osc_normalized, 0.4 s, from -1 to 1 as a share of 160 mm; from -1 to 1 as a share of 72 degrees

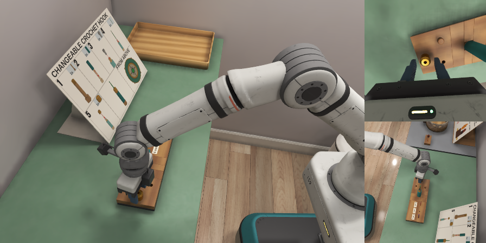R 699 37 862, -1 0 -100, -35 -94 1, 42. Camera 620 448 1590, -5 -68 -73, -100 1 5

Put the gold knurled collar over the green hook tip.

[-0.003, 0.001, -0.093, 0.000, 0.000, 0.000, 0.24]
